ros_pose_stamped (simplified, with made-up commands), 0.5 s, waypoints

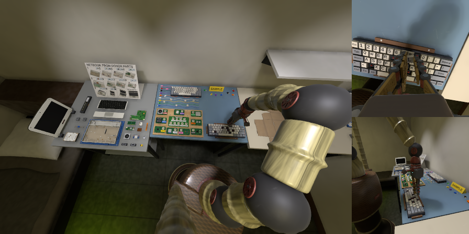R 554 8 82, 0 1 -100, 61 -79 -1, 14. Base. Camera 33 220 920, 40 21 -89, 46 -89 0
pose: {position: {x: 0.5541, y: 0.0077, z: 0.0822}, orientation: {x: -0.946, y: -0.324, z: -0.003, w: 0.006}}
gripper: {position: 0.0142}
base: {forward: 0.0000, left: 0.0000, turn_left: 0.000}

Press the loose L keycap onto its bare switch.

pose: {position: {x: 0.5333, y: -0.0387, z: 0.0623}, orientation: {x: -0.978, y: -0.210, z: 0.000, w: 0.002}}
gripper: {position: 0.0098}
base: {forward: 0.0001, left: 0.0000, turn_left: 0.000}
